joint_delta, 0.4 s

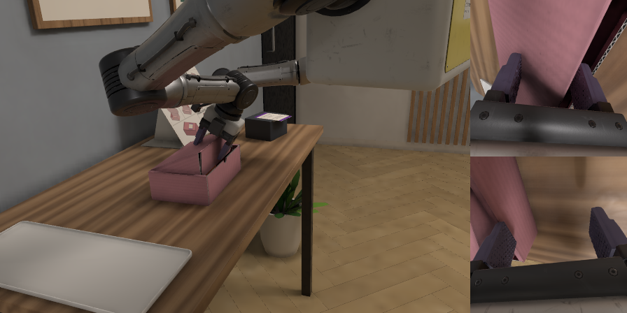R joints 50 32 -60 73 71 -82 10, 573 -212 854, -9 24 -97, 36 -90 -25, 94. L joints 66 3 -99 90 38 -91 22, 486 -66 886, 47 16 -87, -82 -29 -49, 63. Torso joints 407. Base. Camera -195 646 1207, 61 -72 -34, -78 -63 -5

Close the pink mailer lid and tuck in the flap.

R496499489505482503512499 L486521573477639530416499 B500500500
